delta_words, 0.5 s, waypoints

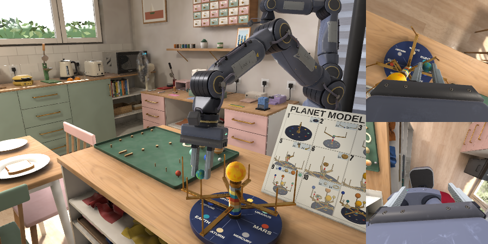R 422 69 1429, 0 100 0, 48 0 88, 110. L 37 324 618, -10 98 -20, -89 0 46, 24. Base. Camera 1317, -1 29 96, 100 3 0

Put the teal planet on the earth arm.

R right 0 tipaway 0 L down 8 open 10 B500500500
